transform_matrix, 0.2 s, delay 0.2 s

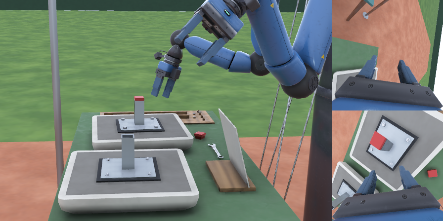R 419 -361 211, 33 -3 -95, -77 -59 -24, 64. L 551 388 475, 72 26 -64, 69 -17 71, 60. Base. Camera 872 1318 587, -26 -93 -25, -96 27 1
right matrix: 0.547 -0.771 0.325 0.419 -0.808 -0.588 -0.033 -0.361 0.217 -0.245 -0.945 0.211; gripper: 0.064
left matrix: -0.075 0.686 0.724 0.551 0.951 -0.169 0.259 0.388 0.300 0.708 -0.640 0.475; gripper: 0.060
base: 0.000 0.000 0.000

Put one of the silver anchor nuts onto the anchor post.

right matrix: 0.384 -0.900 0.205 0.363 -0.918 -0.396 -0.022 -0.460 0.101 -0.180 -0.979 0.172
left matrix: -0.075 0.686 0.724 0.552 0.951 -0.169 0.260 0.388 0.301 0.707 -0.640 0.475
